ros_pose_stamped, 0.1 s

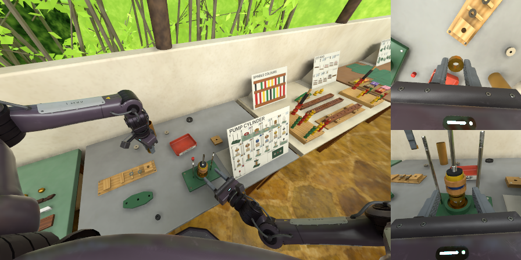R 396 -40 108, 69 70 -17, 71 -70 0, 61. L 477 273 160, 0 0 -100, 46 89 0, 29. Base. Camera 134 9 709, 67 7 -74, 10 -99 0
right_pose: {position: {x: 0.3965, y: -0.0404, z: 0.1081}, orientation: {x: -0.707, y: -0.296, z: -0.593, w: 0.247}}
right_gripper: {position: 0.0608}
left_pose: {position: {x: 0.4771, y: 0.2735, z: 0.1596}, orientation: {x: 0.238, y: 0.971, z: 0.001, w: 0.002}}
left_gripper: {position: 0.0288}
base: {forward: 0.0000, left: 0.0000, turn_left: 0.000}

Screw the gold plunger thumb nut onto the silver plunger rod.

right_pose: {position: {x: 0.3964, y: -0.0409, z: 0.1084}, orientation: {x: -0.707, y: -0.296, z: -0.593, w: 0.247}}
left_pose: {position: {x: 0.4721, y: 0.2268, z: 0.1828}, orientation: {x: 0.234, y: 0.972, z: 0.000, w: 0.002}}
left_gripper: {position: 0.0182}
